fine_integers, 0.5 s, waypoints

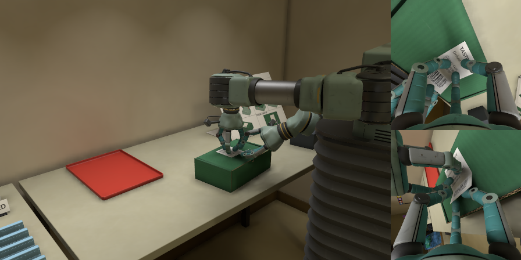R 489 1 888, 80 27 -54, -56 1 -83, 21, tips 0 -18 146, 16 11 146, -16 10 146. L 559 -6 874, 4 -1 -100, 100 -9 4, 23, tips 0 20 144, 16 -10 143, -17 -10 143. Base. Camera -100 970 1367, 61 -72 -33, -77 -64 -3
48897,52,88771,-16650,14475,-6089,2146,0,-1787,14636,1641,1117,14563,-1580,957,14630,55876,-620,87409,22929,20959,384,2290,0,1968,14352,1624,-1035,14323,-1650,-1022,14334,0,0,0

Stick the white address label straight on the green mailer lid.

44992,61,88771,-16641,14506,-6141,2043,0,-1848,14578,1589,934,14649,-1624,860,14620,55748,-466,86609,22992,21010,441,2888,0,2388,14535,1887,-1091,14493,-1933,-1112,14523,20,28,3
